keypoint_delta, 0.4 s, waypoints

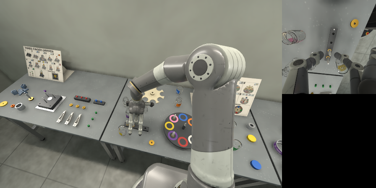R -25 731 440, -1 100 -5, -8 -5 -100, 33, tips 0 -29 176, 30 125 157, 0 27 178, -30 125 157. Base. Camera 855, 0 75 66, 100 0 0

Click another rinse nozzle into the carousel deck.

R467518498499500502507499492t500500500i500500500m500500500r500500500 B500500500
